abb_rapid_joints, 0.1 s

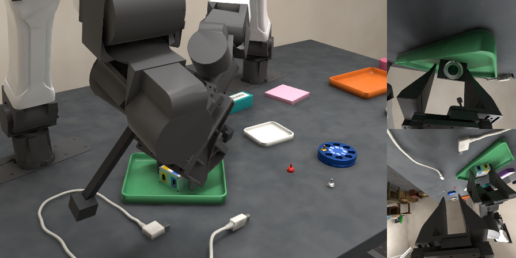R joints -7 24 83 86 45 -103, 407 -249 111, -8 72 -69, -100 -4 7, 30. L joints 59 31 98 7 72 -20, 290 -166 18, 6 -72 -69, 100 7 2, 66. Camera 753 -573 411, -65 62 -45, 69 73 1
T_ROB_R: MoveAbsJ [-6.6,24.2,82.7,86.2,45.0,-102.9], vmax, fine, tool0;
T_ROB_R: g_MoveTo 30.5;
T_ROB_L: MoveAbsJ [59.5,31.1,98.4,7.4,71.9,-19.7], vmax, fine, tool0;
T_ROB_L: g_MoveTo 65.9;

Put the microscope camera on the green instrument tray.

T_ROB_R: g_MoveTo 30.4;
T_ROB_L: MoveAbsJ [59.3,30.7,98.4,8.3,71.9,-19.8], vmax, fine, tool0;
T_ROB_L: g_MoveTo 65.8;
